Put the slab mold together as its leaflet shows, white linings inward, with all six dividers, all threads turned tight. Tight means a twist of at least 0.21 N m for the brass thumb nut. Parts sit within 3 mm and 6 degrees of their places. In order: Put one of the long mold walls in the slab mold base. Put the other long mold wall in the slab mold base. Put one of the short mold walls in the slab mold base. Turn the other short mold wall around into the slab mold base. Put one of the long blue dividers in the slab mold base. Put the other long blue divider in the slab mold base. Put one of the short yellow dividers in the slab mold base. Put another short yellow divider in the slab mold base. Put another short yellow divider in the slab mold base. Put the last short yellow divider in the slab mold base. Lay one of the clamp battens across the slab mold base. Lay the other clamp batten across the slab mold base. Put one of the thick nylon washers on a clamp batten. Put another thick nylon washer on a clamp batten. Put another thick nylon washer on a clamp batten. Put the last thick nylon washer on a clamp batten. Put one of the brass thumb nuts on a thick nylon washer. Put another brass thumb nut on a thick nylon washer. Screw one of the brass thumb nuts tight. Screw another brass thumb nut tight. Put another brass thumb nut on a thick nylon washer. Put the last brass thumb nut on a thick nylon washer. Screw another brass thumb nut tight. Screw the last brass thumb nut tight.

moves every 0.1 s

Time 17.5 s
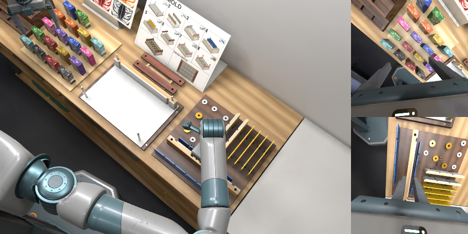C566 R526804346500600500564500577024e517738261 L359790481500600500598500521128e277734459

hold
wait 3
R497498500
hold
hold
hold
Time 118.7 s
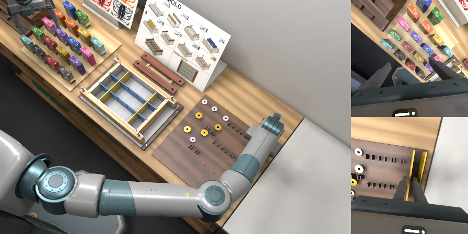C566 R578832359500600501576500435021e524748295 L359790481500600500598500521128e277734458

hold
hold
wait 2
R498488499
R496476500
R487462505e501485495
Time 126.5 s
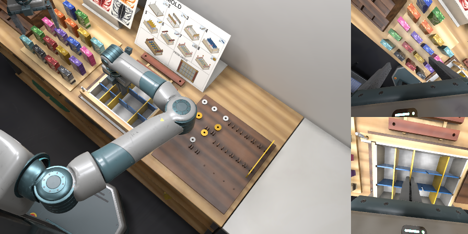C566 R443825425501600500577500436003e502752364 L359790481500600500598500521128e277734458

R501507499
R500507499
R500507499
R500507499
R500506499
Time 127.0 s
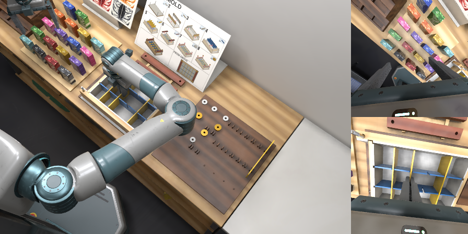C566 R443828425500600500577500436003e502754364 L359790481500600500598500521128e277734458

hold
hold
hold
R500500499500500500515
hold
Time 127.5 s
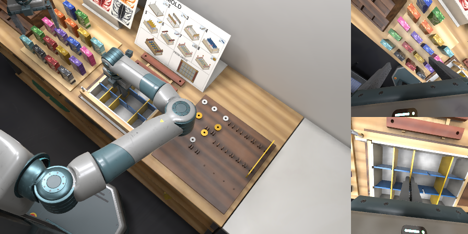C566 R443829425501600500577500436003e502754364 L359790481500600500598500521128e277734458

hold
hold
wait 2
R500489498
R502479497
R513468492
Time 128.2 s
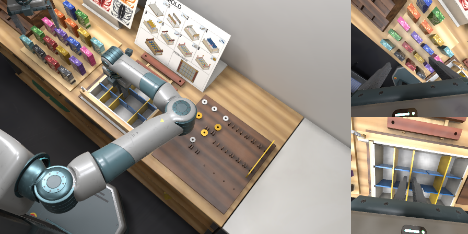C566 R443827425501600500577500436018e502753364 L359790481500600500598500521128e277734458

R528465486500500500503
R544473477
R555484471
R561492468e530491447
R564496466e528493444
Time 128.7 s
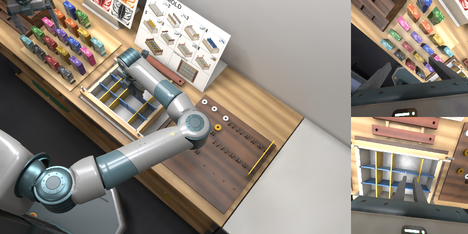C566 R460817417500600500577500436021e512747349 L359790481500600500598500521128e277734458

R564497467500500500500e525494443
R564498466e522493443
R563498466
R564498466
R564497467
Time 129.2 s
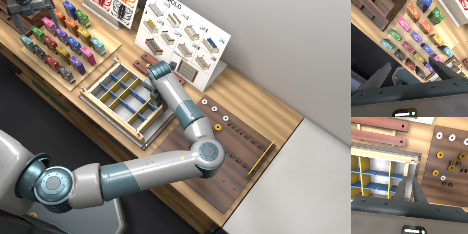C566 R488817402500600500577500436021e521744326 L359790481500600500598500521128e277734458

R564497467
R564497467
R563497467
R563497467
R563497467
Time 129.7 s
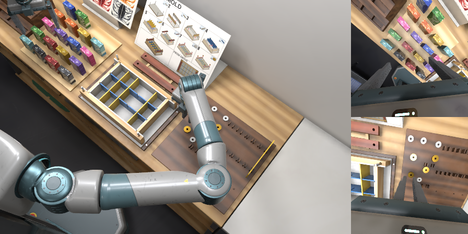C566 R514816389500600500577500436021e524743306 L359790481500600500598500521128e277734458

R564497467e501493468
R564497466
R564497466
R563497466
R563497467
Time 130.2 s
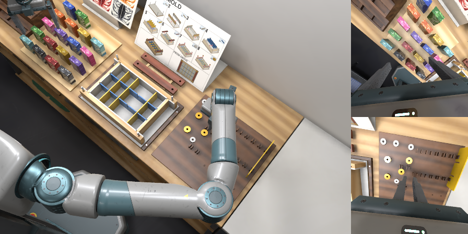C566 R540815376500600500577500436021e524741293 L359790481500600500598500521128e277734458

R563497467
R563497467
R563497467
R563497467
R562497467
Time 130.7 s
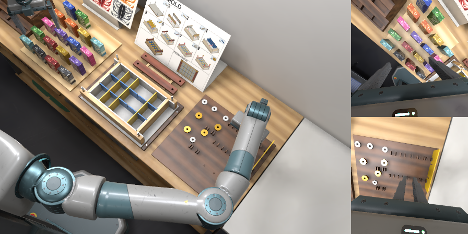C566 R563815365499600500577501436021e524741289 L359790481500600500598500521128e277734458

R560497468
R555498471e502497517
R542503478e501501517
R528508486e502502517
R514508493
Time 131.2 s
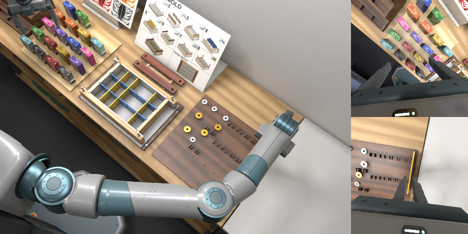C566 R584815354499600500577501436021e524741293 L359790481500600500598500521128e277734458

hold
R501500499
hold
hold
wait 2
R497498501
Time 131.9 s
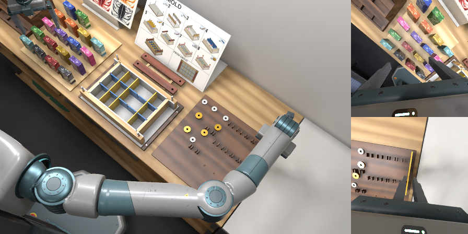C566 R586817353500600500577500436021e524741294 L359790481500600500598500521128e277734458

R496498501
hold
hold
hold
R498508500
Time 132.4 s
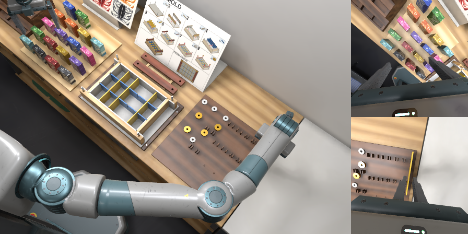C566 R585817354500600500577500436021e524741294 L359790481500600500598500521128e277734458

R498518500
R498529500
R499535500
R499532500
R499525500
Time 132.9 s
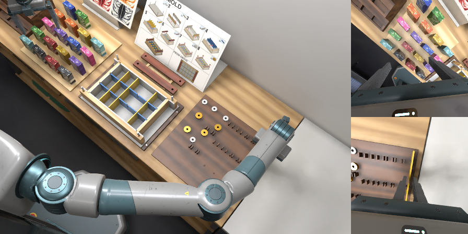C566 R585828354500600500577500436021e524745295 L359790481500600500598500521128e277734458

R498514500
R498506500
hold
hold
hold
R499498499500500500479
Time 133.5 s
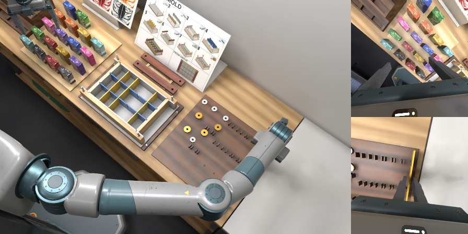C566 R585832354500600500577500436021e524747296 L359790481500600500598500521128e277734458

hold
hold
hold
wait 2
R498488500
R496477501
